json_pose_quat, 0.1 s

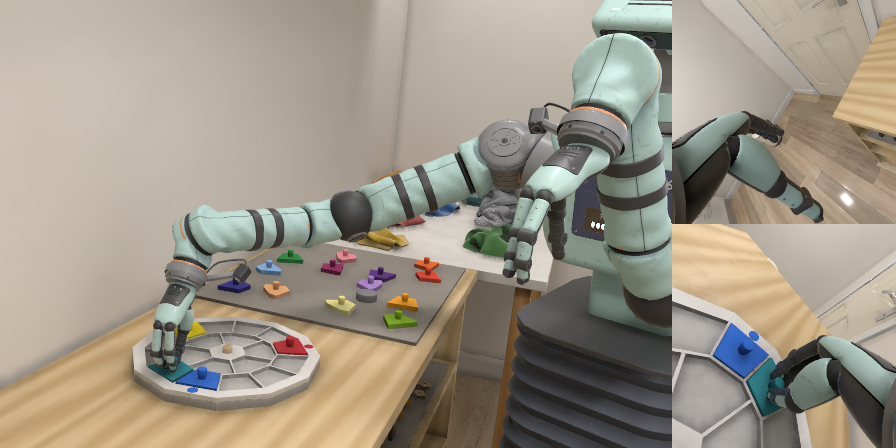R 610 -475 36, 1 0 -100, 93 37 1, 6, tips 12 29 104, 20 49 105, 5 47 105. L 575 52 327, 0 0 -100, -100 0 0, 81, tips 13 10 103, 18 -89 104, 3 -89 105. Base. Camera 1188 305 504, -75 -62 -24, -65 75 8
{"right": {"position": [0.610, -0.475, 0.036], "rotation": [0.003, 0.560, 0.829, 0.005], "gripper": 0.006, "thumb": [0.012, 0.029, 0.104], "index": [0.020, 0.049, 0.105], "middle": [0.005, 0.047, 0.105]}, "left": {"position": [0.575, 0.052, 0.327], "rotation": [0.000, -0.707, 0.707, 0.002], "gripper": 0.081, "thumb": [0.013, 0.010, 0.103], "index": [0.018, -0.089, 0.104], "middle": [0.003, -0.089, 0.105]}, "base": [0.000, 0.000, 0.000]}

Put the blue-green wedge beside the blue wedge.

{"right": {"position": [0.609, -0.475, 0.036], "gripper": 0.000, "thumb": [0.013, 0.034, 0.103], "index": [0.020, 0.045, 0.104], "middle": [0.005, 0.045, 0.104]}}
